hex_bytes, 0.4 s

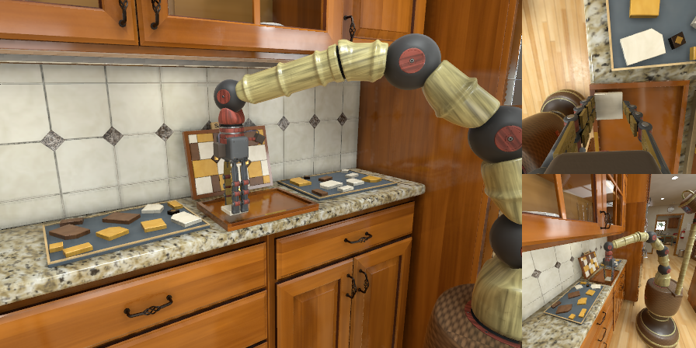R -77 288 883, 0 100 1, -52 -1 86, 54. Base. Camera 351, 0 23 97, 100 2 0

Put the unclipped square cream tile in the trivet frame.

80A7FF84B800800800A03800800800
